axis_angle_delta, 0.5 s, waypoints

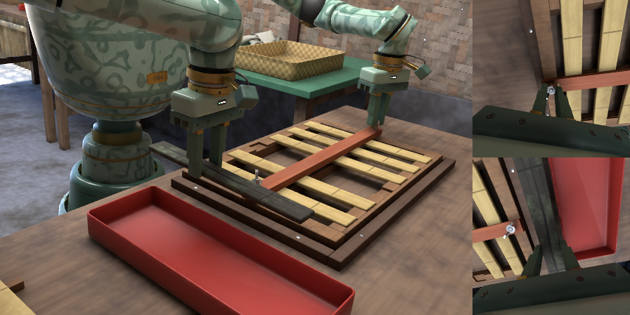R 487 -195 96, -1 0 -100, -1 -100 0, 35. L 537 330 68, -1 0 -100, -36 -93 1, 16. Base. Camera 919 -671 392, -57 72 -40, 77 64 7

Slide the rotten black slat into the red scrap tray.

right position: 6.1 -9.4 -0.2; rotation: -0.51 -0.82 -0.24 0.3; gripper: 0.0
left position: 0.0 0.0 0.0; rotation: -0.31 -0.79 0.53 0.1; gripper: 0.0
base: 0.0 0.0 0.0
